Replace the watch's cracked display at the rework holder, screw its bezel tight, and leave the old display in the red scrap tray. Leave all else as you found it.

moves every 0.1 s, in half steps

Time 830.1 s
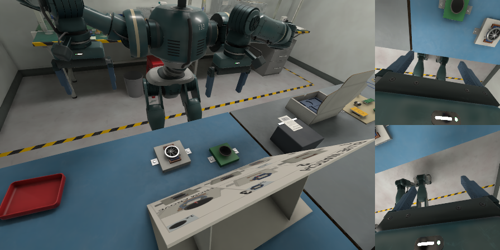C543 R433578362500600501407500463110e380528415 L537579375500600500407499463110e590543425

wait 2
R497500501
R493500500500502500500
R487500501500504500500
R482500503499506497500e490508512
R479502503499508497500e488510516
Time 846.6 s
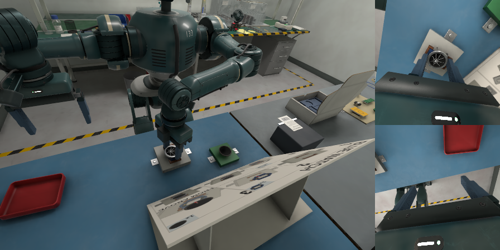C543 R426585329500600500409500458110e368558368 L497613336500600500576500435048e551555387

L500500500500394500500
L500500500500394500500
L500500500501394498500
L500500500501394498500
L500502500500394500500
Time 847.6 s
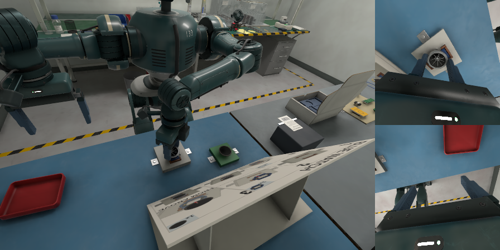C543 R426585329500600500409500458110e368558368 L497613335500600500530500596048e550551387

L502502501500394500500
L500502500500400500500
L502502501501422498500e494486501
L502502501501450498510
L500502500500476500500
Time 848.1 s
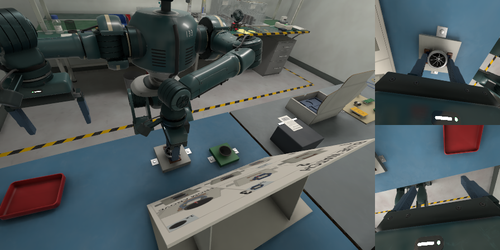C543 R426585329500600500409500458110e368558368 L497613336500600500461500592055e550548388

hold
hold
L500498500500506500500
L500498500500538500500
L500498500500574500500
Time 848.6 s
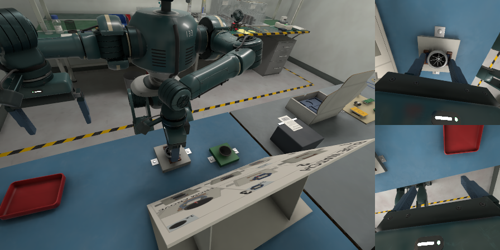C543 R426585329500600500409500458110e368558368 L497613335500600500478500598058e550549388

L500500500502594501500
L500500500502598501500
L500500500500598500500
L500500500500600500500
L500500500500600500500
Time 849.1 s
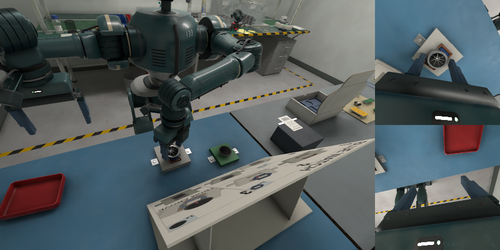C543 R426585329500600500409500458110e368558368 L497613335500600500564500577058e550551387

L500500500500600500500
L500500500500600500500
L500500500499600502500
L500500500499598502500
L500500500500598500500
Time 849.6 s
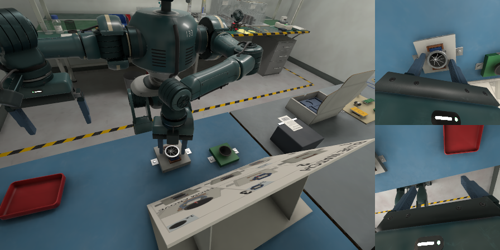C543 R426585329500600500409500458110e368558368 L497613336500600500600500495058e551553387

L500500500500600500500
L500500500500600500500
L500500500500598500500
L500500500500600500500
L500502500502600501500
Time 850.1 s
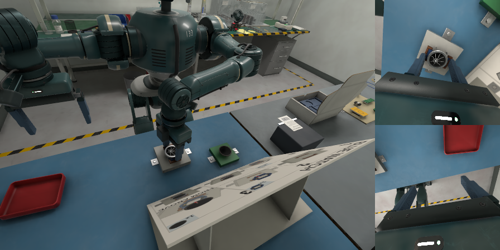C543 R426585329500600500409500458110e368558368 L497613336500600500555500417058e551555387

L500500500502600501500
L498500499500598500500
L500500500500596500500
L500500500500582500500
L500500500500562500500
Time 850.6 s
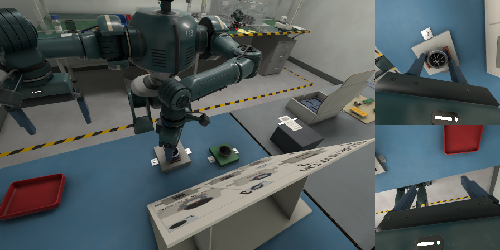C543 R426585329500600500409500458110e368558368 L497613335500600500475500403058e551556387

L500500500500534500500
hold
hold
L500500500500500500472
hold
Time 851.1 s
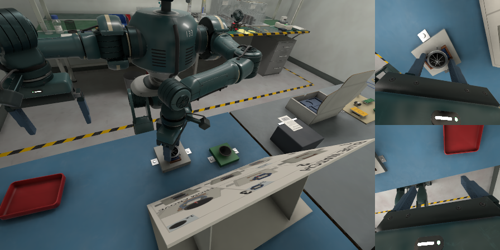C543 R426585329500600500409500458110e368558368 L497613335500600500466500406052e551556387

hold
hold
hold
hold
L500500500500476500500
L500500500500450500500
